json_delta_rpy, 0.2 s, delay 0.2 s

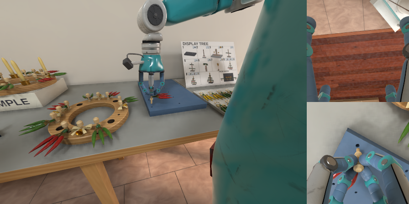R 349 -348 89, 0 0 -100, 59 -81 0, 8, tips 0 -10 123, 11 0 123, 0 12 123, -11 0 123. L 304 346 339, 0 0 -100, 0 -100 0, 126, tips 0 73 123, 73 0 123, 0 -73 123, -73 0 123. Base. Head -53 29. Camera 132 -73 236, 53 -70 -48, -80 -61 0

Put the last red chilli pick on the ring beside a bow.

{"right": {"position": {"x": 21.0, "y": 39.2, "z": -2.9}, "rotation": {"roll": -0.5, "pitch": -0.1, "yaw": -8.3}, "grip": 0.00}}
